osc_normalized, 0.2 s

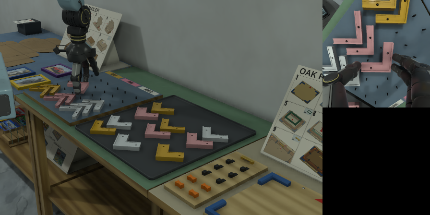R 468 452 71, 1 4 -100, 51 86 4, 81, tips 0 -54 176, 30 51 178, 0 51 178, -30 114 165. Base. Camera 117 -1204 693, 36 85 -40, 92 -39 1

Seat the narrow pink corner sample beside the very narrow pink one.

[-0.044, -0.025, -0.046, -0.020, 0.000, 0.015, 0.13, 0.000, 0.000, 0.000, 0.000, 0.000, 0.000, 0.000, 0.000, 0.000, 0.000, 0.000, 0.000, 0.000, 0.000, 0.000]
